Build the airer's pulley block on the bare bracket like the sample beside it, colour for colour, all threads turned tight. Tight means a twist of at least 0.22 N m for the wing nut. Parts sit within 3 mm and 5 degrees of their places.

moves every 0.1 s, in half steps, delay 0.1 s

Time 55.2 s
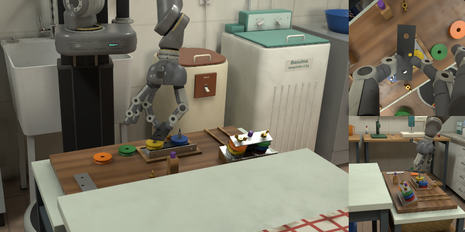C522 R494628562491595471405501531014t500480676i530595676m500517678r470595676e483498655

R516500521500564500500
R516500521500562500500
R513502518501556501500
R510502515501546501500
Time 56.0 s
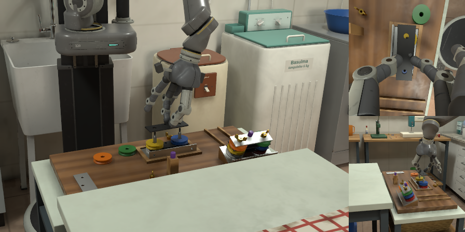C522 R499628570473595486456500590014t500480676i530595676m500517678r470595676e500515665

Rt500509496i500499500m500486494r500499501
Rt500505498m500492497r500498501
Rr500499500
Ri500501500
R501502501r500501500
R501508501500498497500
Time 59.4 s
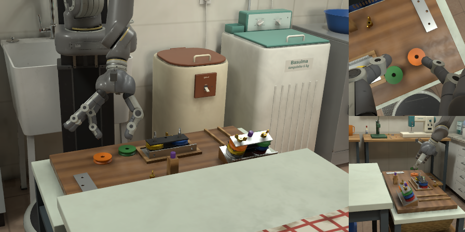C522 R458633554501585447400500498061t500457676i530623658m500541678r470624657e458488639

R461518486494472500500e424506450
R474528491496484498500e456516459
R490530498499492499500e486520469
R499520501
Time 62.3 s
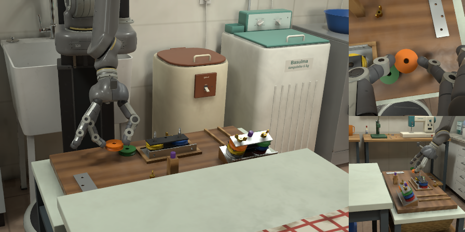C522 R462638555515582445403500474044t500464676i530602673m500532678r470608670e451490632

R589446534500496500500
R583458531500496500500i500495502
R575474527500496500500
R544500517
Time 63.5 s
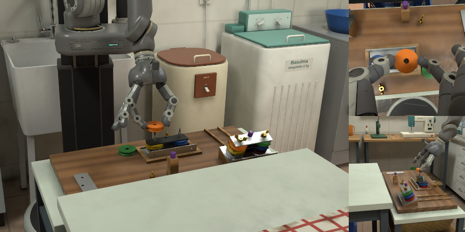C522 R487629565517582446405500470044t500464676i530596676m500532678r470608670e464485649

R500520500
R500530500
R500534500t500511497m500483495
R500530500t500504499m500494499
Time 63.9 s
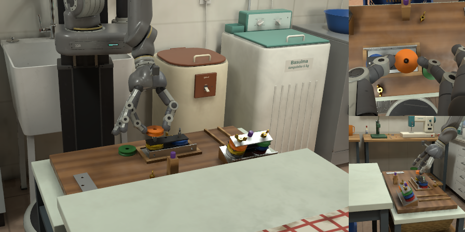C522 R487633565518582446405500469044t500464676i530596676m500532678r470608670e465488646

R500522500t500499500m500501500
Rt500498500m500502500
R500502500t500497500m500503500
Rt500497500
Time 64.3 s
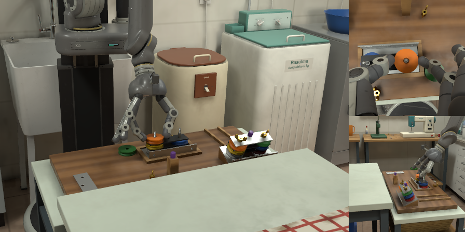C522 R487638565518582446405500469048t500462676i530596676m500534678r470608670e468491643

hold
R500496500t500499500i500514493m500502500r500508494
R500480500i500517491m500502500r500511491
R496462501500498500500t500497500i500519488m500505500r500509493
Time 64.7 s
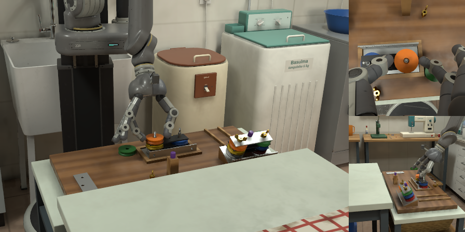C522 R487638565518582446405500469053t500460676i530599675m500536678r470609669e467491643

R483464499503484500500t500496500i500514490m500505500e452470500
R470478497503470500500i500512491r500505496e426474474
R463492495503464500500i500508493r500505496e420484461
R466498495503464500500r500505496e425492460
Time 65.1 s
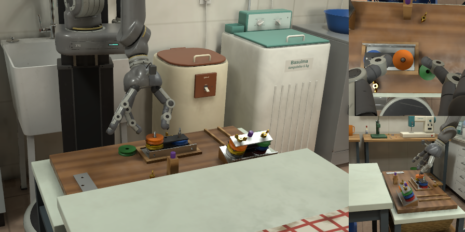C522 R484631565523583449409500458060t500457676i530620661m500541678r470614666e458485643

R469502498504464502500r500505496e427496460
R469504498504466502500i500502499r500505496e425498460
R466504498504466502500r500505496e420502461
R468504497503466500500r500505496e423506467
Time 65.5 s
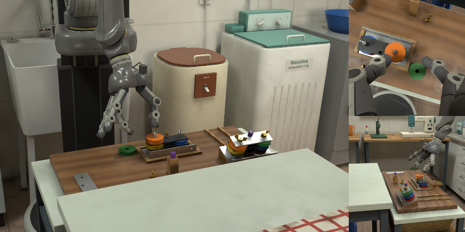C522 R477631565535584458424500435062t500457676i530624657m500541678r470618663e442484635

R469504495501466501500r500505496e439508474
R468510497501464501500e460512476
R466516498503462503500e475518472
R473528500503470503500r500502498
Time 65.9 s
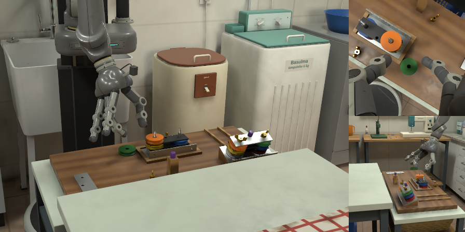C522 R470632564543585470443499418062t500456676i530625657m500541678r470623658e429486628

R483536499501484501500
R494528500
R500510500500498500500
hold
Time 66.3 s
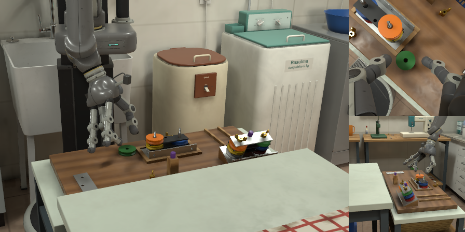C522 R466639564546586477456500410062t500456676i530625657m500541678r470623659e427491622

hold
hold
R500502500
R499512501
R500526500
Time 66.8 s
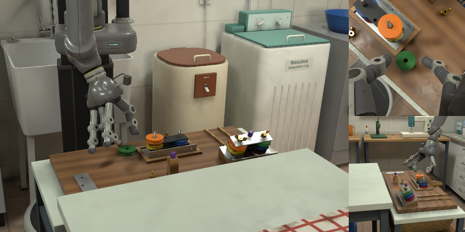C522 R466639564546586478456500410062t500456676i530625657m500541678r470623659e427491622

R500536500
R500538500t500504500m500496500r500502498
R500530500t500512500m500488500
R499520501t500503500i500499501m500495499
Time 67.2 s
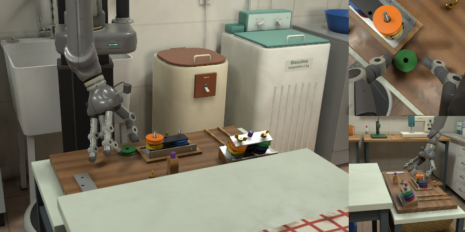C522 R466646564546586478457500410061t500457676i530625657m500541678r470623659e427496617

R500510503t500502500i500500499m500498500
Rt500502500i500499500m500496499
Rt500508499i500496504m500486497r500499500
Rt500513497i500494505m500478494r500496503
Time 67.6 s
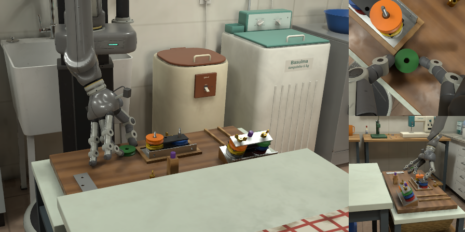C522 R466648564547586478456500410049t500463675i530623658m500535678r470622660e427497615

Rt500515497i500492506m500478494r500493506
Ri500492506r500494504
R499502499i500492506r500494504
R499490499i500492505r500494504
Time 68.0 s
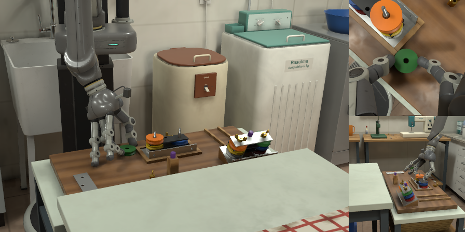C522 R466648564547586478456500410045t500463675i530616664m500532677r470615665e427497616

R500472500t500515496i500492505r500492505
R501448501i500492505r500492505
R501432501i500492505r500492505
R514428504i500492505r500492504
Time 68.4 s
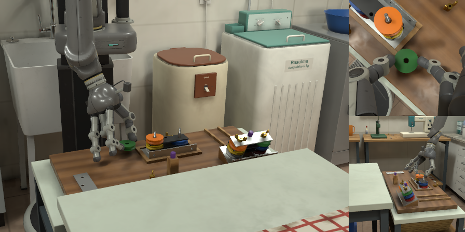C522 R466642564546586477456500410045t500464676i530606670m500532677r470607670e427493620

R532434506i500492504
R563454514501496499500
R589474520501494499500r500495502
R604486520500494500500
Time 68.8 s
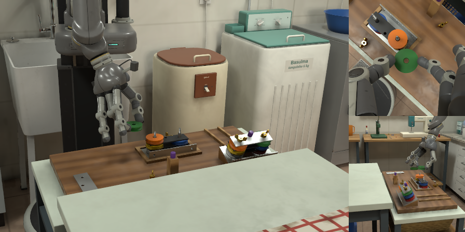C522 R474628566547586478457500410045t500464675i530597675m500532677r470599674e430484630

R606492523
R601494523500496500500
R587496519500496500500
R556508512500496500500
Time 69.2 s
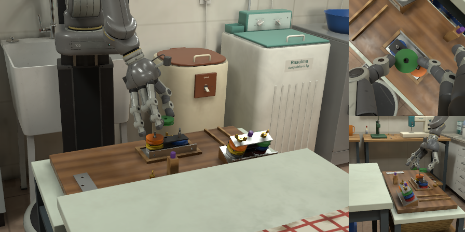C522 R497626571547586480460500408045t500464675i530596676m500532677r470595676e440484633

R527516506
R508512501
hold
hold
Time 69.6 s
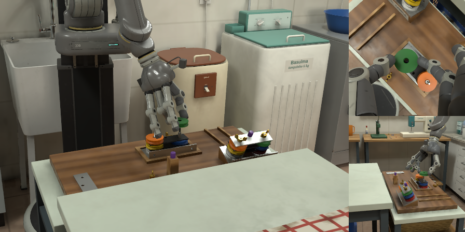C522 R505628573547586481462500407045t500464675i530596676m500532677r470595676e444486632

hold
R500502500
R500506500499498499500
R500512500
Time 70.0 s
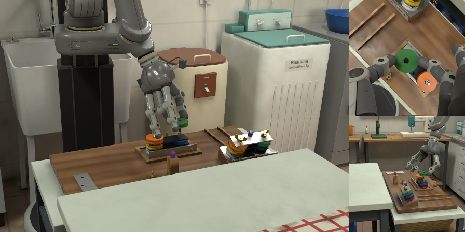C522 R505629573548586481462500408045t500464675i530596676m500532677r470595676e443486632

R500520500
R500530500
R500534500t500511497i500499500m500485496
R500528500t500504499m500495499
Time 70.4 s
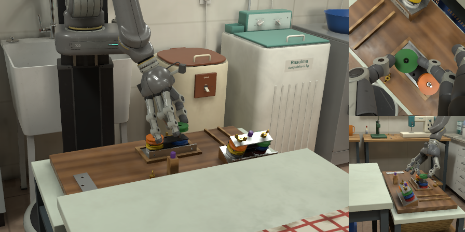C522 R505633573548585481463500407045t500464675i530596676m500532677r470595676e443489628

R500520500t500499500i500501500m500501500
R500510500t500498500i500501500m500502500
Rt500497500m500502500
hold
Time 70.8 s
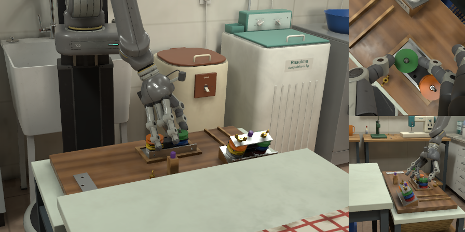C522 R505638573548585481463500407049t500462676i530596676m500534678r470595676e443492625

Ri500502499m500502500r500502499
R500496500i500515492m500502500r500515492
R500482500i500519489m500502500r500517491
R499464499t500504500i500524483m500496500r500526483
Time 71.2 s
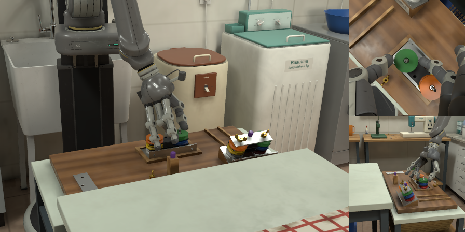C522 R505637573548585481463500407053t500460676i530605672m500536678r470603672e443492625

R487452488500506500500t500511500m500489500
R468454473500512500500t500511500
R445478450500518497500t500501500m500499500r500503497
R428504433500524497500t500506499i500498502m500492498r500500499
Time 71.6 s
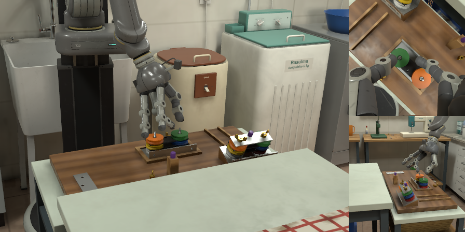C522 R500628568547585477457500410035t500469676i530624658m500527678r470623659e441487631

R418518423499526499500t500501500i500501500m500500501r500502498
R417516421497528497500t500506499i500498502m500492498r500502498
R418516423497528497500t500502501i500502499m500500501r500505495
R418516423497528497500t500502500i500500499m500496499r500504496
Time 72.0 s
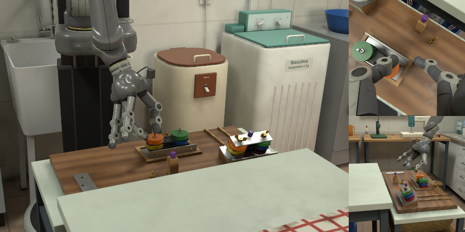C522 R482631551544584467439501421028t500472675i530623658m500523677r470620661e434490625

R418518423497530497500t500507498i500496503m500489497r500501499
R418516423496530498500t500502500i500500499m500498500r500505496
R418514423496528498500t500500501i500503497m500504502r500503497
R420514424497528500500i500507493r500505496
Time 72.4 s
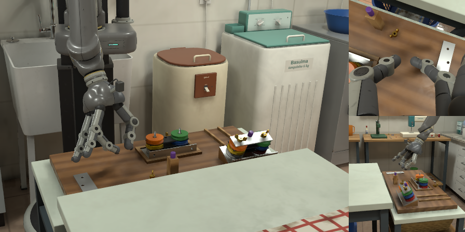C522 R464635534537582457423501436019t500476675i530617663m500518676r470620661e428495618

R425514427497528500500t500498501r500505496
R435512435496524498500e490528477
R450510453497518500500m500501500
R468506470499512501500
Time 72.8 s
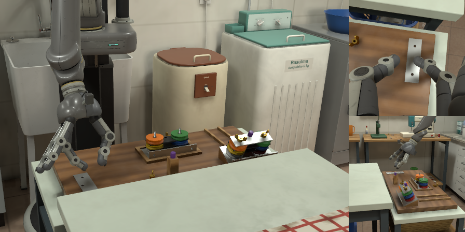C522 R448638518529581450413501451027t500474676i530619662m500524678r470624658e424502612

R485500484
hold
R500500500
hold
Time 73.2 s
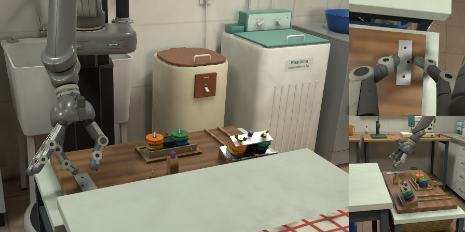C522 R445639515527581448411500455027t500473676i530619662m500524678r470625657e423503610

hold
hold
R503502500
R503512500
R500526500
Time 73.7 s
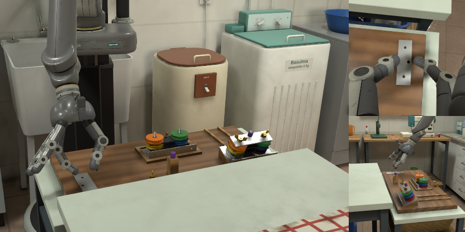C522 R445639515527581448411500455027t500473676i530619662m500524678r470625657e423504610

R500536500
R500536500t500505500m500496500
R500530500m500495500
R499520499t500505500m500495500
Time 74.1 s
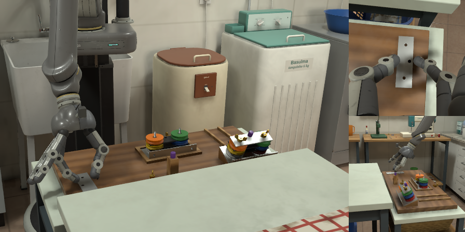C522 R445646515527581448411500454026t500474676i530619662m500524678r470625657e424508607

R500510500t500505500m500495500
Rt500505500m500495500
Rt500501500m500499500
Rt500504498i500505496m500494497r500498502
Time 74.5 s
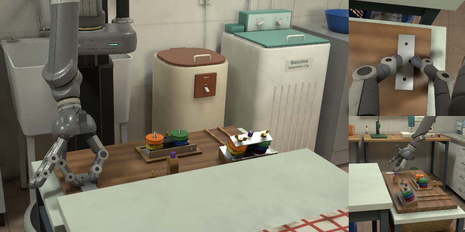C522 R445648515527581448411500454016t500479676i530619662m500518678r470625657e425510606

Rt500510496i500501499m500486494r500494505
Rt500514495i500497503m500480492r500493506
R497502500i500493506r500493506
R497488500i500493505r500492506
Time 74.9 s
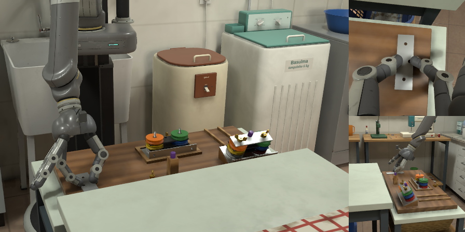C522 R445648515527581448411501454014t500479676i530618663m500517678r470620661e425510606

R499472501500502500500i500493505r500492506e505478514
R511458512500510500500t500512496i500496503m500483493r500492506e525464526
R525456526500520500500t500508498i500499500m500489496r500492505e550458536
R536466532499526501500t500509497m500487495r500494504e580464542
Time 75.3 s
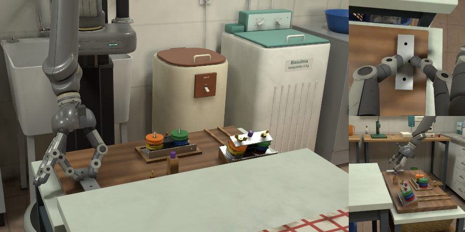C522 R445643516525581447409501458014t500480676i530607671m500517678r470612668e426506609

R537480536500530503500t500510496m500485494r500497502e594476543
R539486538501532501500t500512495i500495503m500482492r500497502e599484546
R540488539500534500500t500513494i500493504m500480491r500498501e600490550
R540486539499534501500t500513495r500499500e603496556
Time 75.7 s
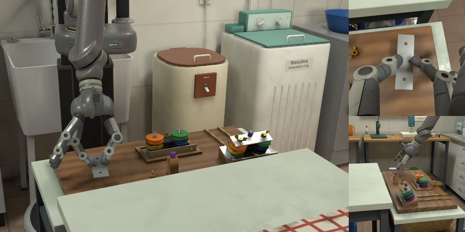C522 R453638524513581443402500478014t500480676i530606671m500517678r470606672e445499618

R540488539500534503500i500496502e604500563
R541488541501534501500i500497501r500498501
R541488541500536500500i500497501r500496502
R541486541499536501500i500497501r500495502
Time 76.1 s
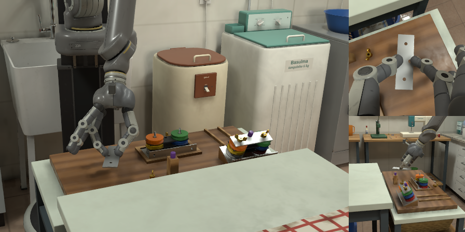C522 R462635533498581442400500504014t500480676i530599674m500517678r470604672e466499631

R543486539500534503500i500496501
R544486541500536503500i500497501r500496502
R548484545499540501500r500495502
R555482550499544501500
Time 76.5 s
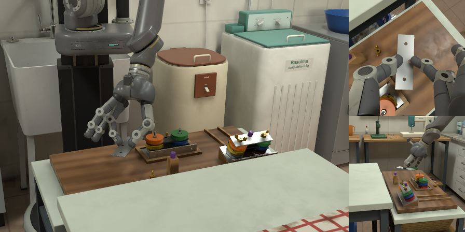C522 R470632542482581445405500530014t500480676i530595676m500517678r470598675e486504649

R562480555501550501500
R567478561501556501500
R568478565499558501500
R568480565499556501500
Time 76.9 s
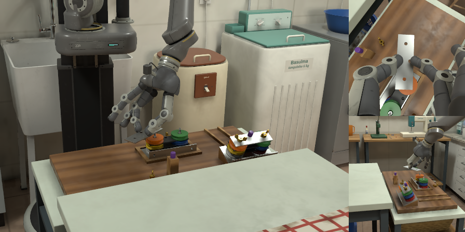C522 R483627554464582455423500563014t500480676i530595676m500517678r470594676e501516667

R559486555500552503500e531562526
R547494544500544503500e530568516
R532512530501530501500e526568512
R515528516501514501500e519560507
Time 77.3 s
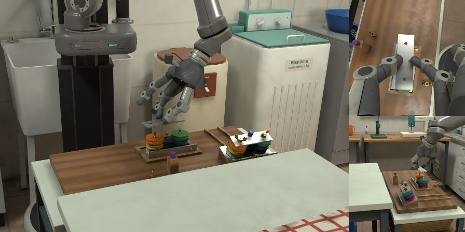C522 R496624567449581471452501588014t500480676i530595676m500517678r470594676e509529675

R502528506501506501500e513546502
R500514500e506522500
hold
Rt500510496m500486494
